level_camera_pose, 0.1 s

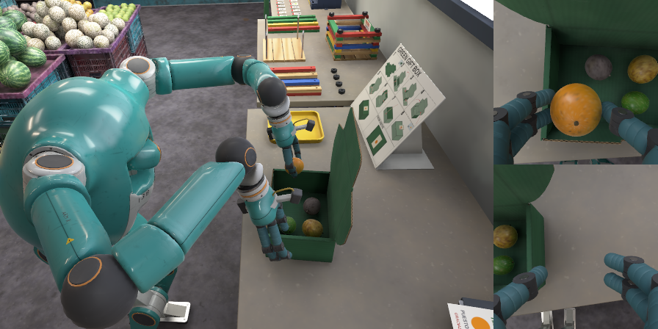R 53 609 499, 37 93 -4, -13 1 -99, 59, tips 0 -39 145, 12 38 147, -12 38 146. L 108 647 793, 27 96 -3, -13 0 -99, 45, tips 0 33 145, 12 -29 147, -12 -29 146. Base. Camera 790, -2 63 78, 100 4 0
R513652375537593496487501401059t500500500i500500500m500500500 L527662448527596497487500401045t500500500i500500500m500500500 B500500500

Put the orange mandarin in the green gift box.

Ri500500501 L524667441527596496487500401031t500491498i500506499m500506498
